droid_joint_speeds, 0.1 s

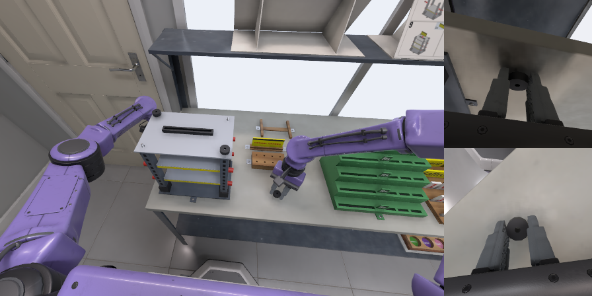R joints 126 24 25 109 -27 -51 78, 416 -169 47, -22 12 -97, 48 88 0, 27. L joints 79 31 79 38 -31 -84 -66, 652 276 21, 2 -44 -90, 100 3 0, 25. Torso joints 744. Base. Head 6 52. Camera 126 8 654, 62 6 -78, 10 -99 0

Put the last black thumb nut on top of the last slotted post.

[-0.01, 0.00, 0.00, -0.01, 0.00, 0.00, 0.00, 1.00, 0.00, 0.12, 0.30, 0.20, -0.24, -0.14, 0.23, 1.00, 0.000, 0.000, 0.000, 0.00, 0.00, 0.00]
